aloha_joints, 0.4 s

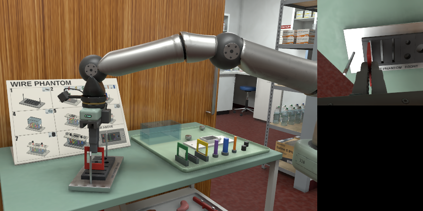R joints 9 67 -1 38 1 74 5, 754 -116 968, 0 0 -100, -25 -97 0, 4. Torso joints 590. Base. Camera 739 643 1242, -21 -96 -19, -98 21 4
[0.157, 1.173, -0.013, 0.670, 0.010, 1.295, 0.084, 0.04, 0.590, 0.000, 0.000, 0.000]

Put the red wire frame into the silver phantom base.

[0.159, 1.177, -0.012, 0.676, 0.009, 1.281, 0.080, 0.00, 0.590, 0.000, 0.000, 0.000]
